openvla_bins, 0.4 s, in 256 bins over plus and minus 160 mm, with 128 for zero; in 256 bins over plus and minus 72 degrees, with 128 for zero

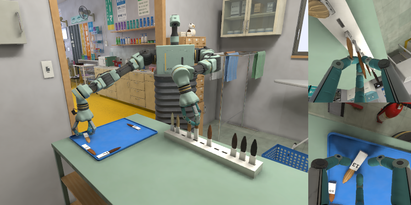R -378 178 1066, 3 96 29, 87 -17 46, 44, tips 0 -30 133, 25 15 132, -26 15 132. L 197 94 894, 32 95 5, 72 -27 63, 5, tips 0 13 146, 8 -4 146, -8 -4 146. Base. Camera 487, -3 -96 -29

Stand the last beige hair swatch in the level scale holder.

128 131 129 128 129 128 78 128 128 128 128 128 128 128 128 128 126 130 127 126 127 130 0 128 128 128 128 128 128 128 128 128 128 128 128
